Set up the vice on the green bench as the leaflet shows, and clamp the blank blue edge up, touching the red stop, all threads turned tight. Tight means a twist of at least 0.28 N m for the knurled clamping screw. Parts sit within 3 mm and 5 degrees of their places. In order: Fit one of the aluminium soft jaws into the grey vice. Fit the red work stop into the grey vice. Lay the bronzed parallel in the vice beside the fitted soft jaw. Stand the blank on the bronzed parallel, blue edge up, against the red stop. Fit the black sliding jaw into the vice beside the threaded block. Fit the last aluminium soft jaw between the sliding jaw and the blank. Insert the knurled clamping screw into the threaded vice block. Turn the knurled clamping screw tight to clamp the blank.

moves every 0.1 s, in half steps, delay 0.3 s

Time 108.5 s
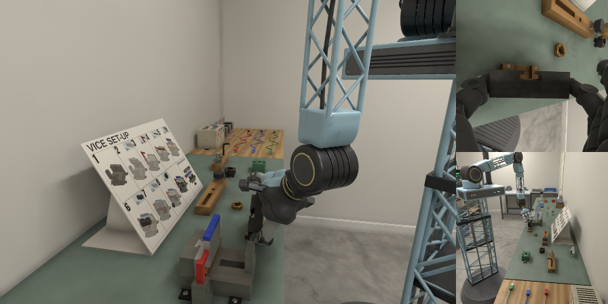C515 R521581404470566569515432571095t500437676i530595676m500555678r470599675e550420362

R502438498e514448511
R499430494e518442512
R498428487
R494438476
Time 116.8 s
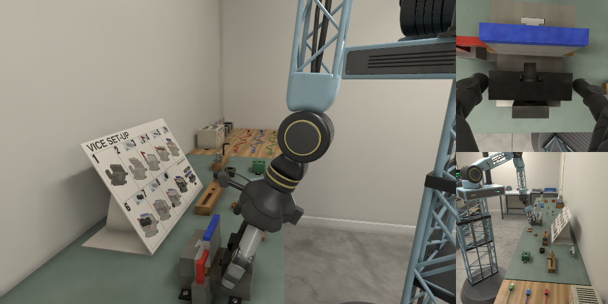C515 R506585367460591513521495598118t500428676i530625657m500569679r470624657e550407368

R504402501m500501500e553414502
R510394502e549406520
R516392503e541402539
R526396511500500500500e547406540
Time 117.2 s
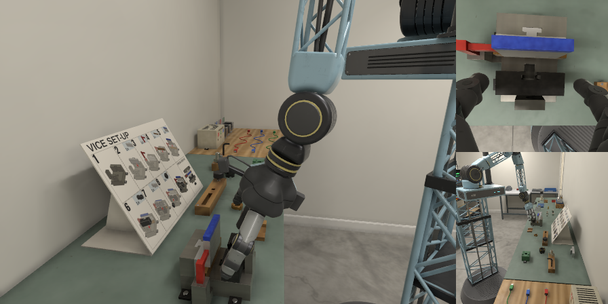C515 R507569367460591513521495598120t500427676i530624657m500571678r470624657e556396369

R543402521500502502500e556410536
R557414530e558418536
R563436551
R561458575
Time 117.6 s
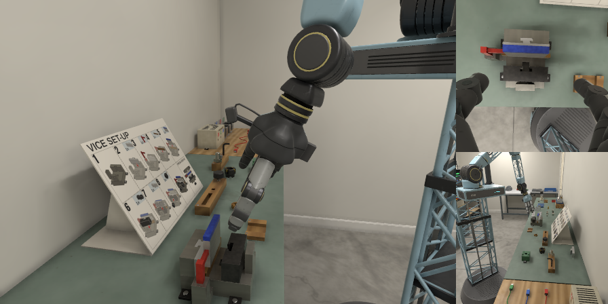C515 R512550369459590513521496598120t500427676i530624657m500570678r470624657e567375378

R549478593502502502500
R534492605
R515498609
R500500612500502500500
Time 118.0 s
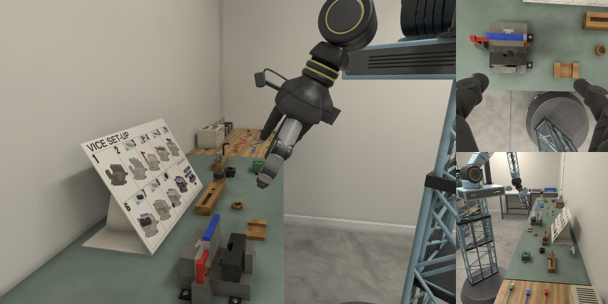C515 R524539384458590513522496598120t500427676i530624657m500570678r470624657e572363389

R490500612500502502500
R484500611
R477500608500502502500e463500582
R472500609500502502500
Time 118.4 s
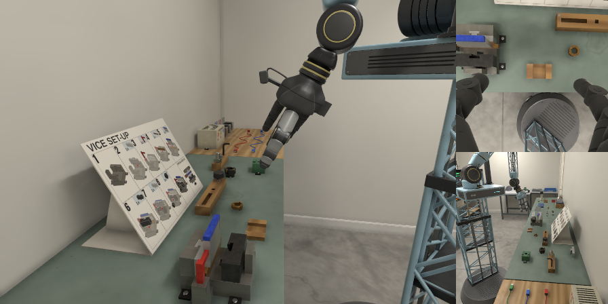C515 R525539407457589513523496597120t500427676i530624657m500570678r470624657e562361406

R469500606
R465498607502502502500
R463498607501502504500
R461498604e485504585
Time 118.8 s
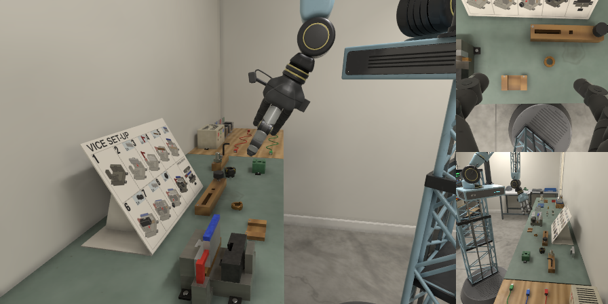C515 R519539433456589513523497597120t500427676i530624657m500570678r470624657e555361425

R458500602500502502500e490504580
R454500601500502502500e494506580
R452500599500502502500e496508581
R450498600499502504500e499508577
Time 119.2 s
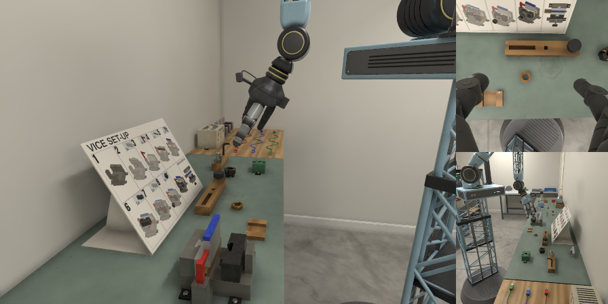C515 R510539455455588514525497597120t500427676i530624657m500570678r470624657e552362444

R448498598e500510573
R445498595502502502500e502512572
R441498592502502502500e501514569
R439498592499502504500e501518565
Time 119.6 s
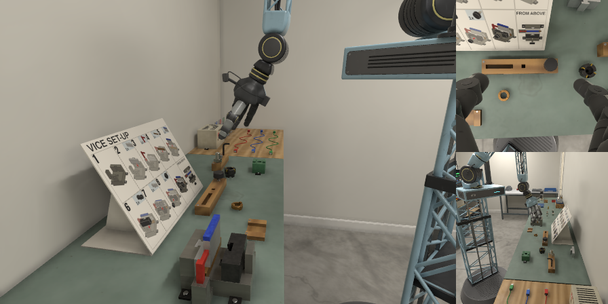C515 R500539473454588514525498597120t500427676i530624657m500570678r470624657e551364461

R436498589
R432500586
R429500582499502504500
R425502579
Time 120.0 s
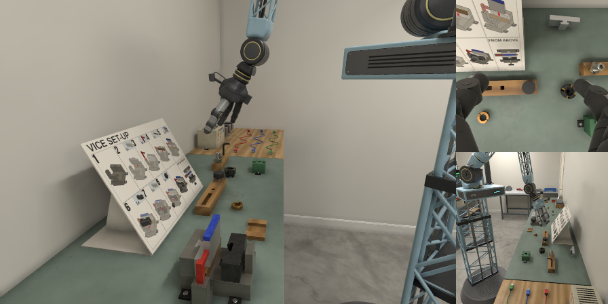C515 R487539493453587514526499596120t500427676i530624657m500570678r470624657e552367475

R422506576
R421512572502500502500
R418522565
R417530561501502504500
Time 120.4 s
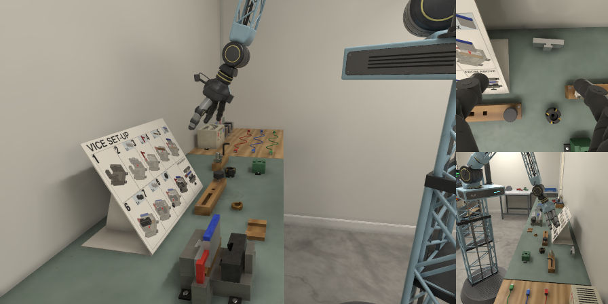C515 R470540510452586514527500596120t500427676i530624657m500570678r470624657e550374487

R422548552
R430566543
R445584530
R460594519499502504500
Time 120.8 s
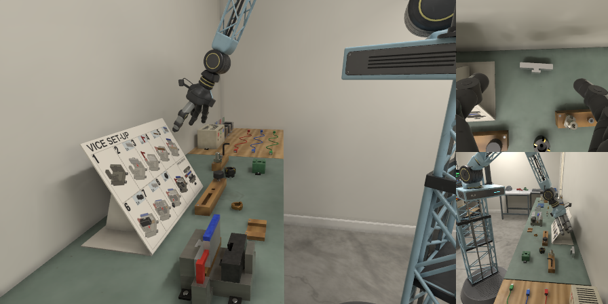C515 R453547524451586515528499596120t500427676i530624657m500570678r470624657e544388496

R478592508
R489578502
R498544500
hold
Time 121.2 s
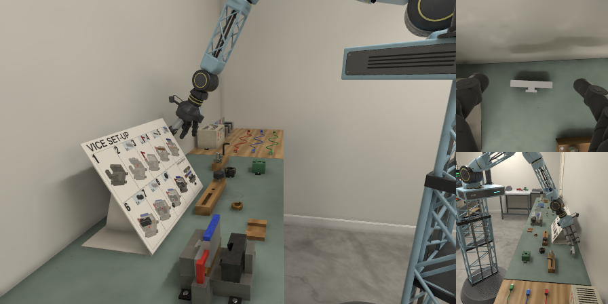C515 R444566529450585515529500596120t500427676i530624657m500570678r470624657e536407501

R502500498
hold
hold
hold
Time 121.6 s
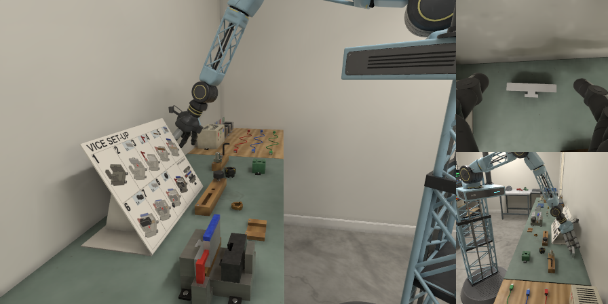C515 R443571529449585515529500596120t500427676i530624657m500570678r470624657e534412502

R502520498
R506542499e486534499
R506558499
R506554499502498500500
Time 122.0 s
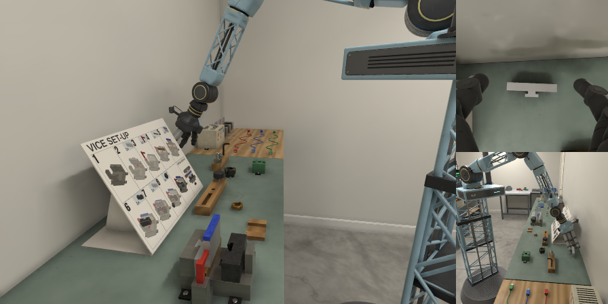C515 R443573529449585515529500596120t500427676i530624657m500570678r470624657e534413502

R506534499
hold
hold
hold
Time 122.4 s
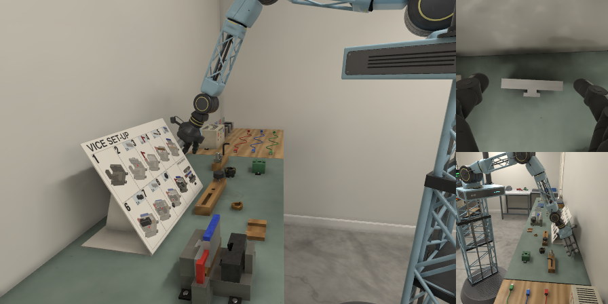C515 R445584528449585515528500596120t500427676i530624657m500570678r470624657e531421503

R500514500
R500528500
R502536500
R502532500
R500518500
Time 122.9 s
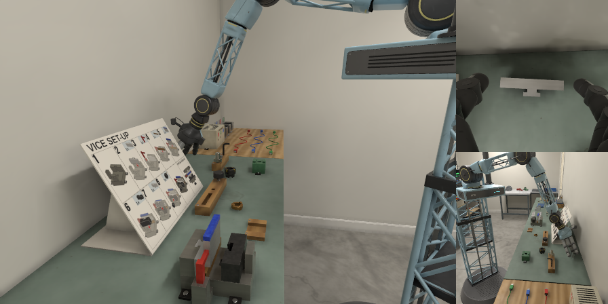C515 R445585528449585515528499596120t500427676i530624657m500570678r470624657e531424503

R500506500
hold
hold
Rt500504500m500497500
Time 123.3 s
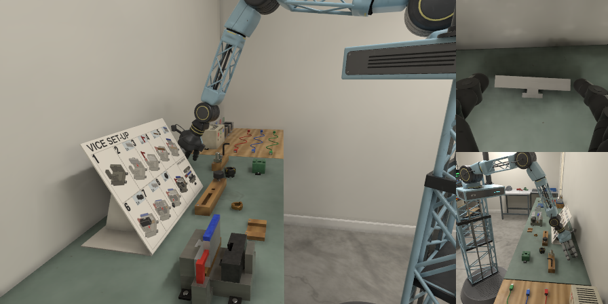C515 R445591528449585515528499596120t500427676i530624657m500570678r470624657e530428503

R500500500t500506500m500496500
Rm500496500
Rm500496500
Rm500495500
Rt500502500
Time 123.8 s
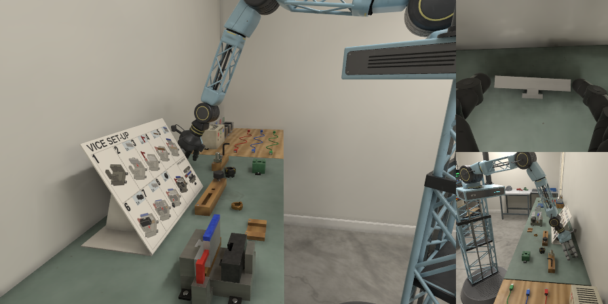C515 R445591528449585515528499596112t500432676i530624657m500567678r470624657e530428503

Rt500502500m500495500
Rt500503500m500495500
Rt500504500m500495500
Rt500504500m500501500
Rt500504500m500502500
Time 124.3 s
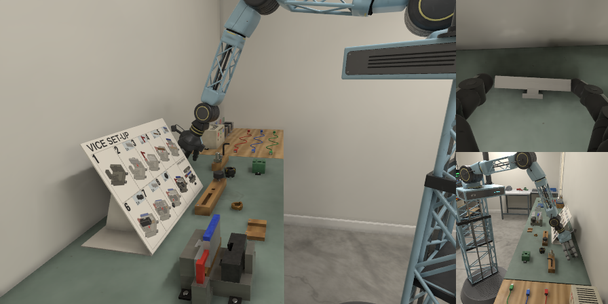C515 R445591528449585515528499596105t500434676i530624657m500562678r470624657e530428503

Rt500504500
hold
Rt500501500m500495500r500499501
Rt500506501i500495504m500487500r500494505
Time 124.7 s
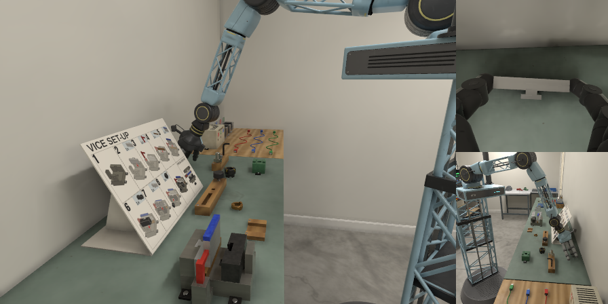C515 R445591528449585515528499596101t500438676i530624657m500562678r470624657e530428503

Rt500510501i500493506m500480500r500493506
R500500500t500511500i500493506r500492506
Rt500513500i500492506m500481499r500492506
Rt500514500i500492506r500492506
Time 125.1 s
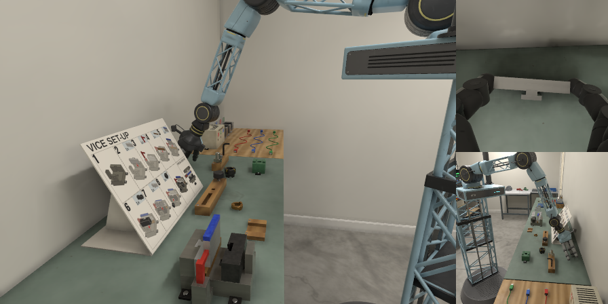C515 R445591528449585515528500596097t500439676i530620661m500558678r470619661e530428503

Ri500492506r500492505
Rt500513500i500492505r500492505
Ri500492505r500492505
Ri500493504r500492505
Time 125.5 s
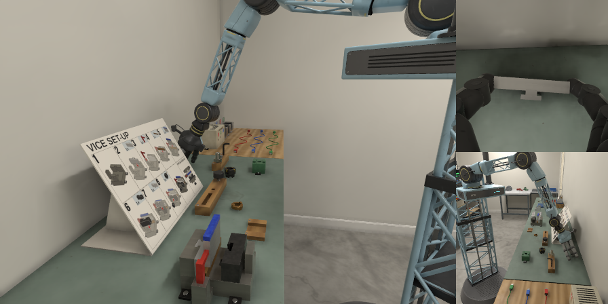C515 R445591528449585515528500596096t500439676i530612667m500558678r470611667e530428503

R500496500i500492504r500492505
R500472500r500492504
R500442500i500494503
R502412498i500494503
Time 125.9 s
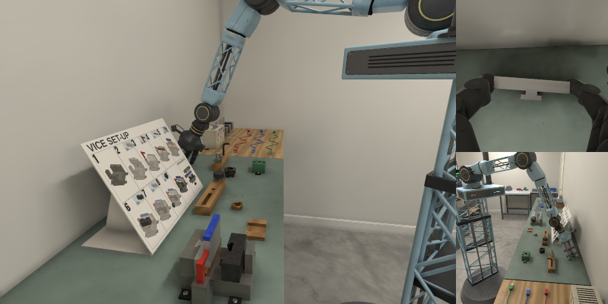C515 R445591528449585515528500596096t500439676i530603672m500558678r470602673e530428503

R507396497r500497501
R507388497
R509388494498498500500
R513390488
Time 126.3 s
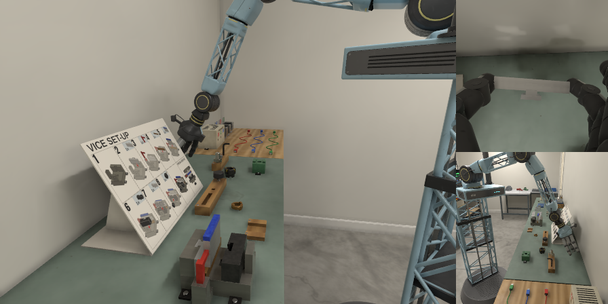C515 R445574528449585515528499596096t500439676i530596676m500559678r470596676e534413502

R517392487
R522394480
R530398473500498498500
R538406463
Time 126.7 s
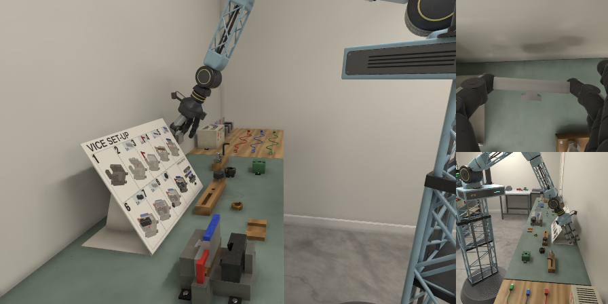C515 R448548526449585515527500596096t500439676i530595677m500559678r470594676e542393499

R546414452500498500500
R553428437
R557444428
R559460420500498498500e528442428
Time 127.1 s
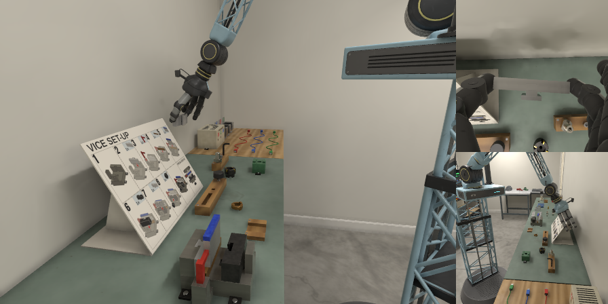C515 R455531518449585514526500596096t500439676i530595677m500559678r470594676e552375491

R556470411
R555478407
R553484405500498500500
R550488402
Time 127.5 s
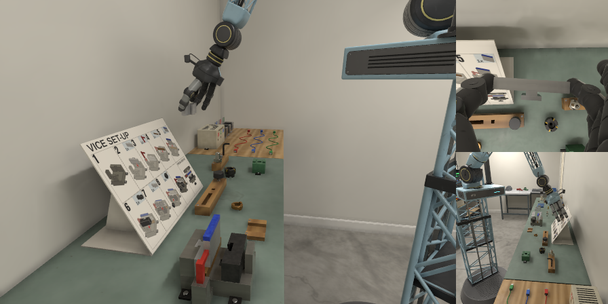C515 R468521502449585514525499597096t500439676i530595677m500559678r470594676e559361477

R548488401
R546490399500498498500
R544494401
R542494402e514484417
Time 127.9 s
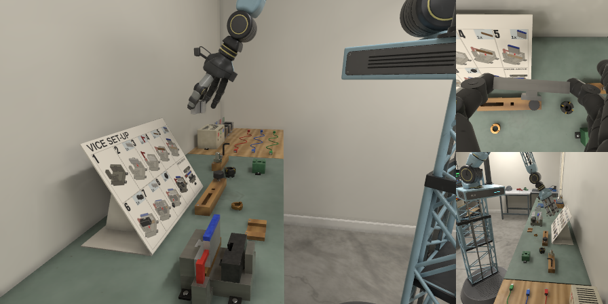C515 R478518481448584514525499597096t500439676i530595677m500559678r470594676e563354461

R540496402498498498500e518486418
R538494399e522486431
R538494399500498500500e522488449
R536496399e520490459
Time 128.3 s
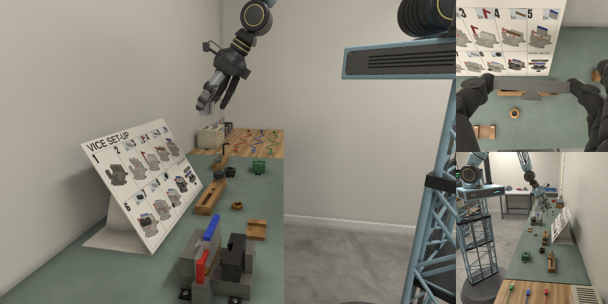C515 R488517460449585513524499597096t500439676i530595677m500559678r470594676e566350443

R536498401e520494451
R532496398500498500500e518494451
R533498394e519496447
R531498396500498498500
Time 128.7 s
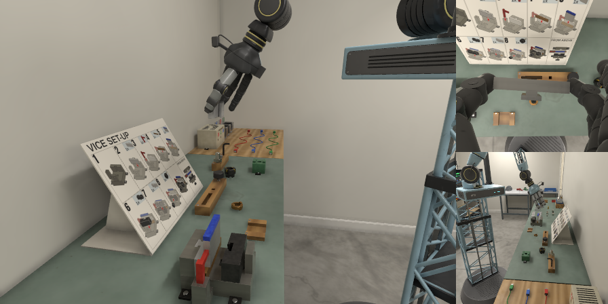C515 R495516438448585513523499597096t500439676i530595677m500559678r470594676e571348432

R529498396
R528498391498498500500
R526500391498498500500
R521500394
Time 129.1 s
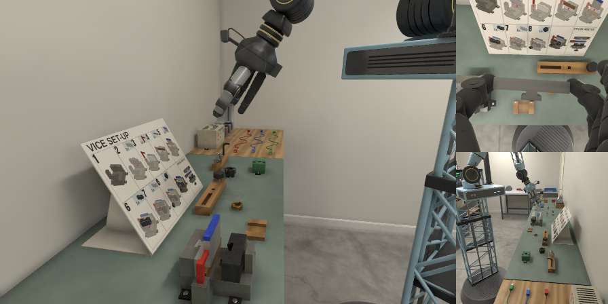C515 R502516416448585513522498598096t500439676i530595677m500559678r470594676e575348419

R515498393500498500500e517510446
R507504391e502516458
R498512396500498500500e479524471
R488536408e456540467
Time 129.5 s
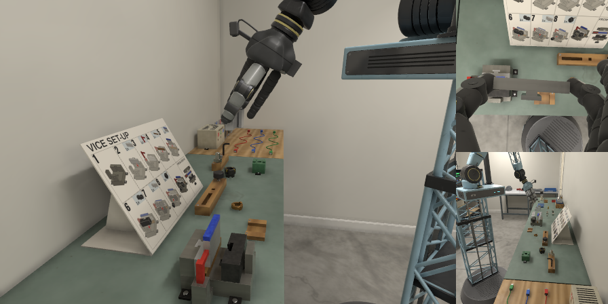C515 R506516390448585512521499598096t500439676i530595677m500559678r470594676e580349405

R478560424498498500500e444558454
R478584447
R482598468
R487604485500498500500
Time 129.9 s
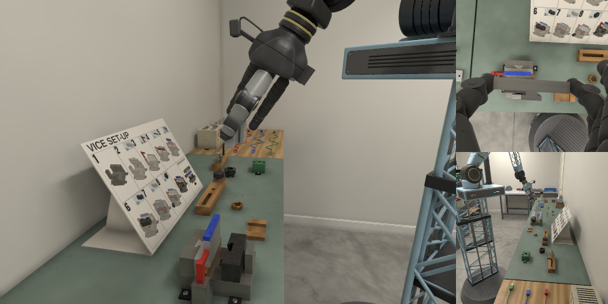C515 R504523373448585512520498598096t500439676i530595677m500559678r470594676e572358397

R491606494
R494608499
R498608502498498502500e440592474
R500592502
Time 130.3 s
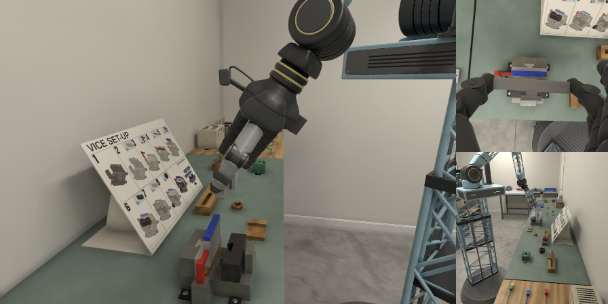C515 R501546368449585512519498598096t500439676i530595677m500559678r470594676e558376387

R502570502
R502548502
R502534502
R500518502
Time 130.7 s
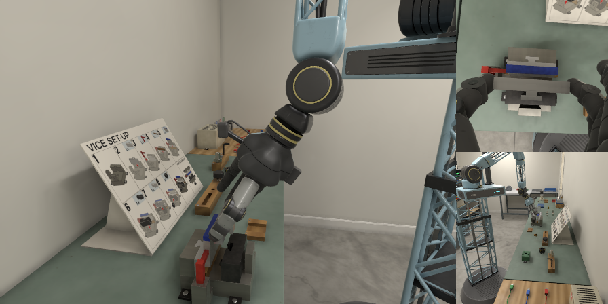C515 R500565368448585511519498598096t500439676i530595677m500559678r470594676e547393383

hold
hold
hold
hold
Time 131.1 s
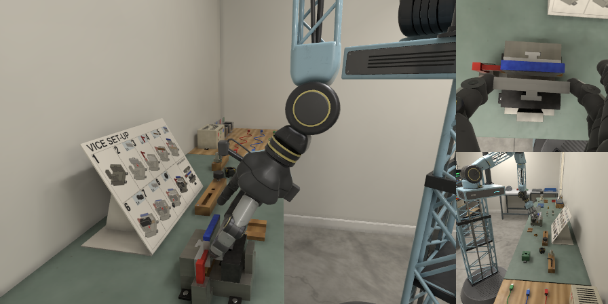C515 R500570368448585511518499598096t500439676i530595677m500559678r470594676e545398382

R500500502499498496500
R497502504497498493500
R495504503497498493500
R496506501497498495500
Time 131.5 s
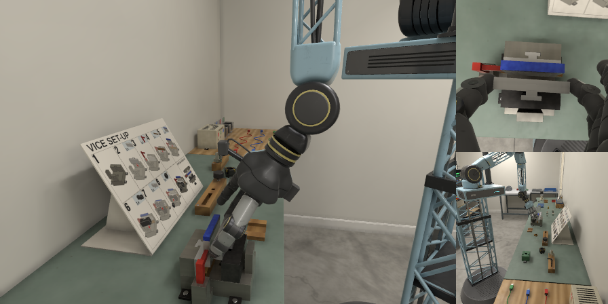C515 R500571368449586510518499598096t500439676i530595677m500559678r470594676e545397383

R498508502498500498500
R502510502
R504512501
R502498500
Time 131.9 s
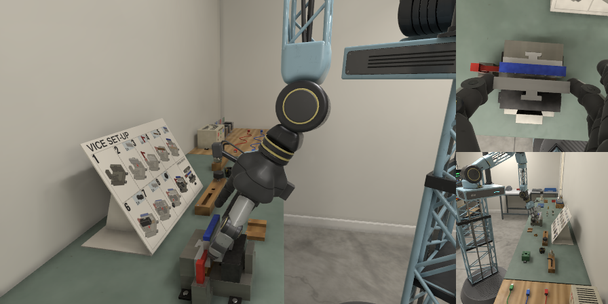C515 R499572368452587508517500599096t500439676i530595677m500558678r470594676e543398385

hold
hold
hold
hold
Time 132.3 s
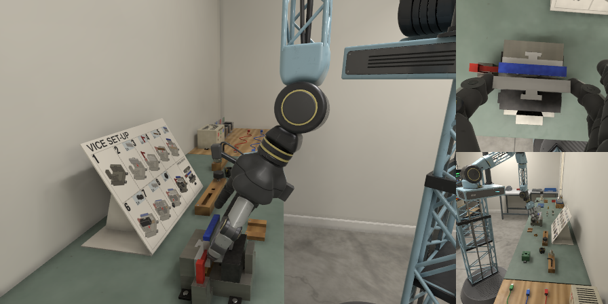C515 R499572368452587509517500599096t500439676i530595677m500558678r470594676e543398385

hold
R502494500
R502492500
R502492500
hold
